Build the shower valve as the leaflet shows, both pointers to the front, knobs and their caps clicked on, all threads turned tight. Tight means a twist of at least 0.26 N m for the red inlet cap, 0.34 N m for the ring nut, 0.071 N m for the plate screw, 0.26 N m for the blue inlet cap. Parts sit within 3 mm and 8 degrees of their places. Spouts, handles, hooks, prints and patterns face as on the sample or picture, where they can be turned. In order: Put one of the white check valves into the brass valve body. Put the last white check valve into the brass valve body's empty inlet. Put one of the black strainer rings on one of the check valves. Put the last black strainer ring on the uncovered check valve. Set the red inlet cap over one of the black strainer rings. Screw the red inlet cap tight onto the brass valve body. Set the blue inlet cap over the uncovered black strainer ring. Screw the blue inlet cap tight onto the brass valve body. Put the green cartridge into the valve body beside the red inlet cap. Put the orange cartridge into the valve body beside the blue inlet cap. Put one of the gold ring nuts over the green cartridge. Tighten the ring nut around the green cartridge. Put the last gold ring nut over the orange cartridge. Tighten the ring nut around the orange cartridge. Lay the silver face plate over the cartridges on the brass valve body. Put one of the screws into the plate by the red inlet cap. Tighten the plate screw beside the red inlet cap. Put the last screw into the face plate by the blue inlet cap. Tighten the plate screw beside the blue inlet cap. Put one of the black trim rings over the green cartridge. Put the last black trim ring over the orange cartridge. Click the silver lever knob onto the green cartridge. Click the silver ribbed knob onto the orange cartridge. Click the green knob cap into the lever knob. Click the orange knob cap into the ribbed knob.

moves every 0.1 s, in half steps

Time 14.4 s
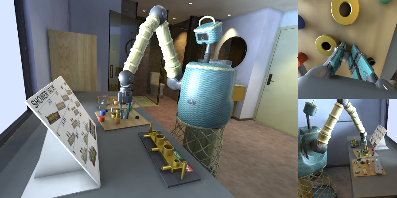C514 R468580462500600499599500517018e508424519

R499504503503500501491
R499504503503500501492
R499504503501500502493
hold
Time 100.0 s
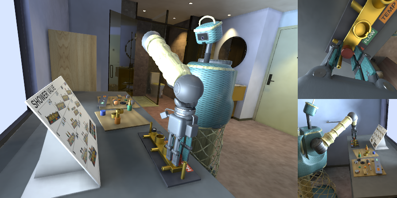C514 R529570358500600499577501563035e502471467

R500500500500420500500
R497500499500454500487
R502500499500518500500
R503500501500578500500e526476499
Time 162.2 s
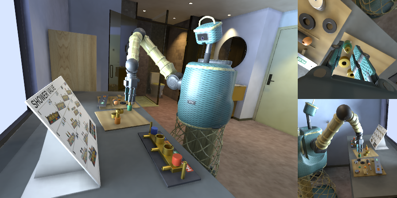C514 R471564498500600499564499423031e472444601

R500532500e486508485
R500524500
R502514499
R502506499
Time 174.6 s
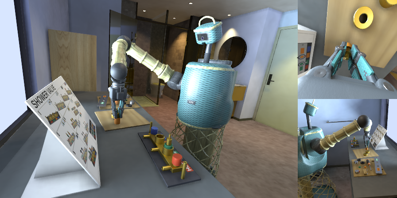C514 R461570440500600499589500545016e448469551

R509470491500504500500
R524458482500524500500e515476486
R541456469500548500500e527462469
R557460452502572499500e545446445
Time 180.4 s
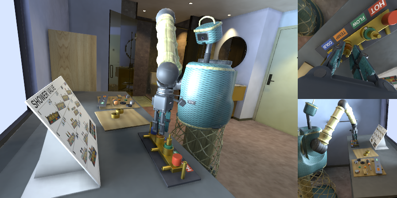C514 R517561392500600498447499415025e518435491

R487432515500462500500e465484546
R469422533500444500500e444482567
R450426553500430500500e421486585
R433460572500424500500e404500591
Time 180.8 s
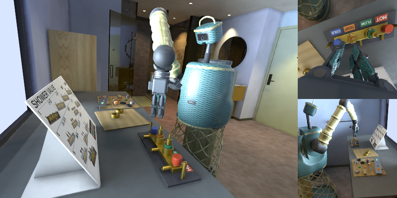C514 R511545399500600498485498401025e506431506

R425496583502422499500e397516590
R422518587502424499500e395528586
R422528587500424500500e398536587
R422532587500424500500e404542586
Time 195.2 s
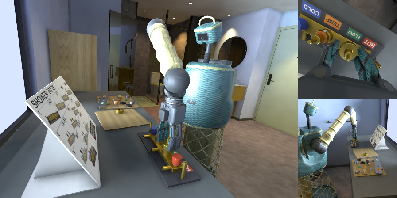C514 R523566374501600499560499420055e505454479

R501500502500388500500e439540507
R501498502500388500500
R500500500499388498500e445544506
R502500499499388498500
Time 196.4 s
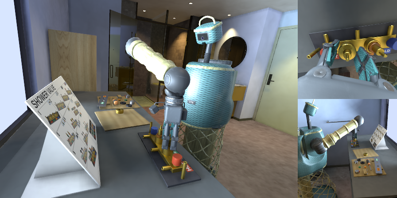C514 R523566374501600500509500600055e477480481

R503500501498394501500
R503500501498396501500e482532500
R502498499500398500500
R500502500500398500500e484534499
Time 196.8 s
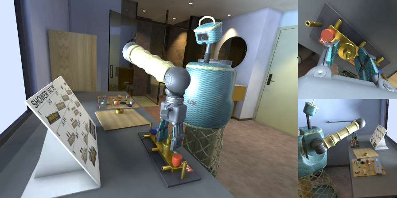C514 R523566374500600500427501568055e473487481

R502500499499412498500
R500500500500450500500
hold
hold
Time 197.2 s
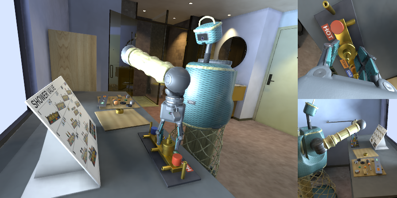C514 R523566374500600500406500533055e472491481

hold
R500500500500544500488e503494501
R501500502500588500500
R501500502500600500500e512472501
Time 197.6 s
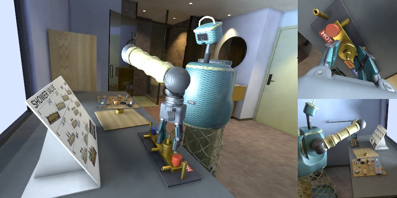C514 R523567374501600499416501554051e473489481

R498500501500602500500
R498500501502604499500e518468500
R498500501503606501492
R498502501501606502500e522464500
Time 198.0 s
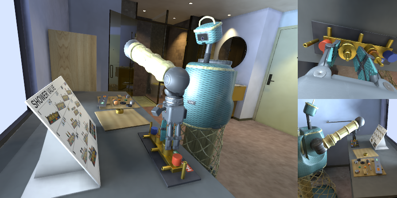C514 R523566374502600499478501598050e476481481

R498502501503608501500
R498502501503608501500e528462498
R498502501503608501500
R498502501503608501500e533462495
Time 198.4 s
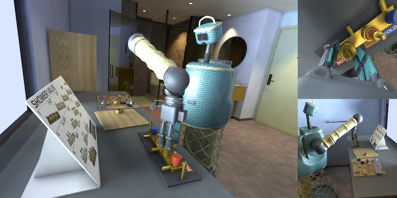C514 R523566374502600498565501576049e482473481

R498502501504606500500
R496502502504606500500e539462494
R496504502503610501500
R496504502503612501500e546460493
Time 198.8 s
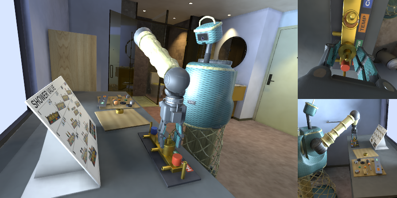C514 R523566374501600498600499504049e490464481

R496504502503614501500
R495504503503614501500e556460493
R495504503503612501500
R495504503504612503500e564464489
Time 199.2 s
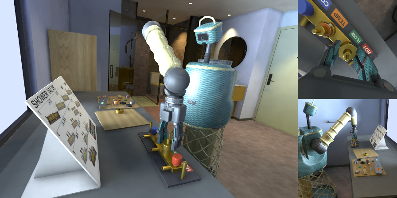C514 R524566374502600498568498427049e502455480

R495504503504612503500
R493504503504614503500
R493506503504614503500e579472484
R493506503506614504500e579478484
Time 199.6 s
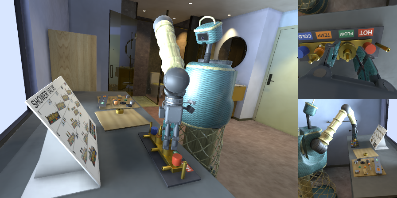C514 R524566374502600497488498401049e517447478

R491506504506612504500e582484480
R490506503505598502500
R490504503504556503500
hold
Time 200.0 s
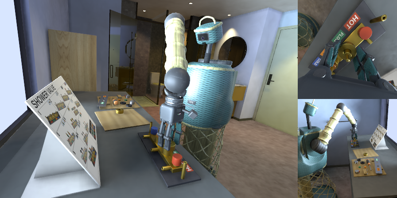C514 R524566373501600498429500429049e530444475

hold
R498500501500500500500
hold
hold
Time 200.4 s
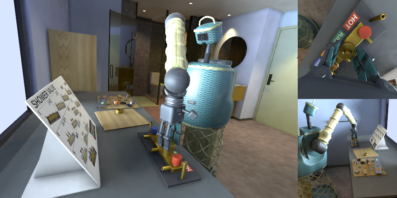C514 R524566373501600498428500430049e531444475

hold
hold
R500500500500500500500
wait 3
R495502503503450501510
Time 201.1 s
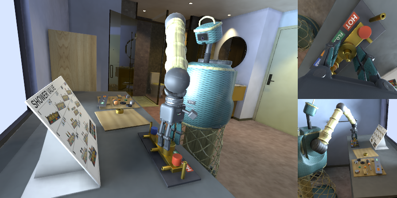C514 R524566373501600498428500431049e531444475

R493504503501402502506e431518509
R493504503500386500500e416522514
R493504503500386500500e417528511
R495504503500384500500
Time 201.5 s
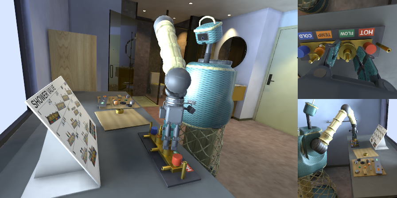C514 R524566374500600499510499400049e516448477

R493504503499384498500
R496502502501386497500e426538512
R501500502500388500500
R503498501500386500500e437542508
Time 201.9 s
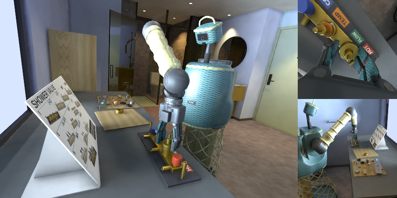C514 R523567374500600499583499444056e501456480

R503498501500386500500
R500500500499388498500e446544504
R501500502500386500500
R500500500500390500500e455544504
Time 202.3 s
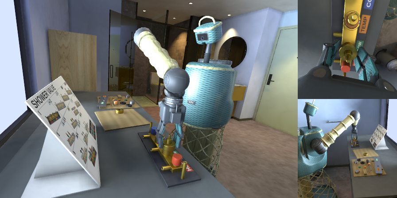C514 R523567374501600499597500526055e489465481

R502500499499392498500
R502500499499392498500e463544502
R502498499500392500500
R502500499498394501500e470540499
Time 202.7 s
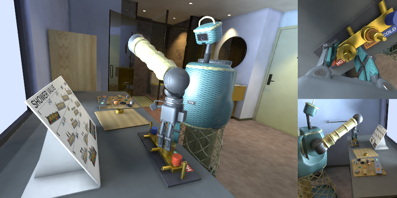C514 R523567374501600500547500589055e481475481

R502500499497394499500
R500500500500394500500e474540501
R500500500500396500500
R502500499500398500500e482534500
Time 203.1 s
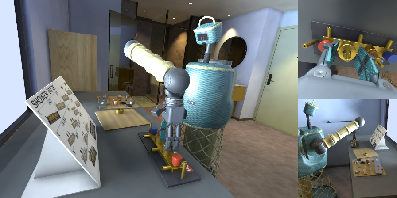C514 R523567374501600500469501595055e475483481

R501498502500398500500
R501500502500396500500e484532499
R502500499500398500500
R502500499499408498500e487528500
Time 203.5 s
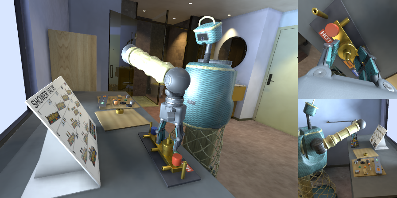C514 R523567374500600500411500546055e472490480

R502498499499446498500
R500500500500482500500
hold
hold
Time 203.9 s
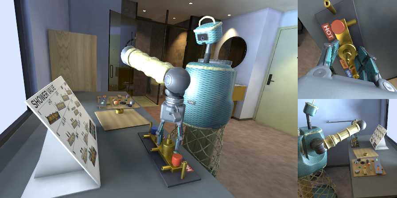C514 R523567374501600500405501531055e471492480

R501500502500546500488e503490501
R501500502500588500500
R500500500500602500500e512470503
R498502501501604502500
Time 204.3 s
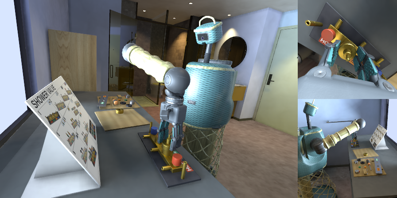C514 R523567374501600499433501574049e473488481

R498502501501604502500e516470501
R498502501503602501492
R498502501503604501500e521466498
R498502501503606501500
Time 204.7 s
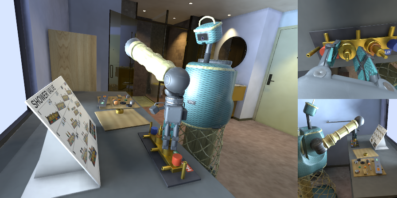C514 R523567374501600499516501599049e477481481

R498502501503608501500e528462498
R498502501503608501500
R498504501503608501500e533464495
R498504501504608500500
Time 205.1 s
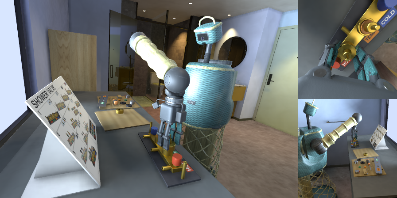C514 R523567374501600498577501564049e483472481

R496504502504608500500e537462493
R496504502504610500500
R496504502503612501500e546460493
R496504502503614501500
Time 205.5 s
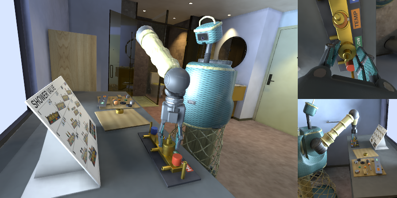C514 R523566374501600498599499485049e492463480

R495504503503614501500e555460494
R495504503503614501500
R495506503503614501500e564462489
R495506503504612503500
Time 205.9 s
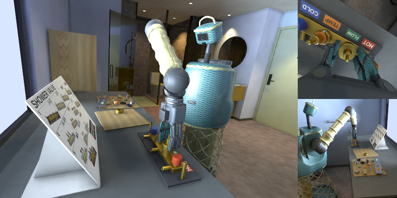C514 R524566374502600498553497415049e504454479

R493506503504612503500e572468488
R493506503504612505500e574472487
R493506503504614505500e581476483
R493506503506614504500e584480481
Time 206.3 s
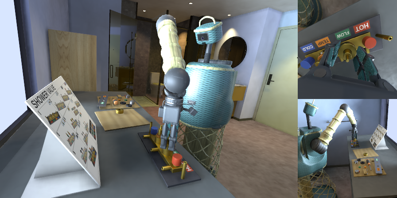C514 R524566374502600498459499409049e519447477

R491506504505604502500e578486482
R491506504504560503500e549492487
hold
hold
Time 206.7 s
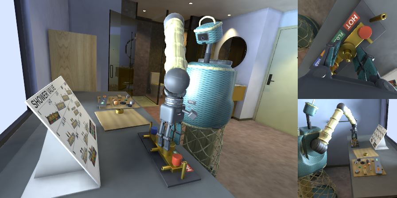C514 R524566373502600498429500430049e529445475

R498500501500500500500
hold
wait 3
R500500500500500500500
hold
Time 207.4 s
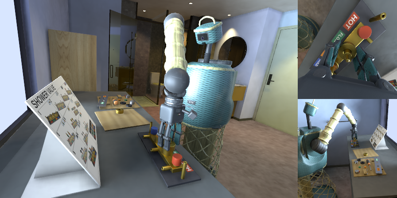C514 R524566373502600498428500431049e530445475

hold
hold
R496502502502450504510
R493504503501402502506e435518507
R493504503500386500500e415524512
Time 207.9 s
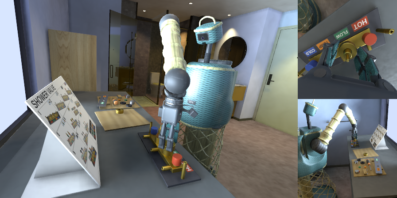C514 R523567374501600499468499405055e523446476

R496502502500386500500e419528512
R502500499500388500500
R504498498499388498500
R502500499499386498500e429538510
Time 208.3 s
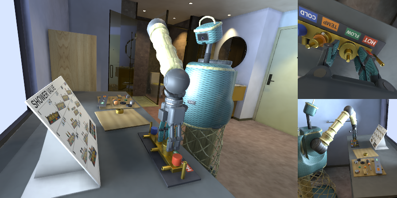C514 R523567374500600499551499414055e507453479

R501500502499386498500
R501500502500388500500e439542507
R503500501500388500500
R500500500499386498500e448546503
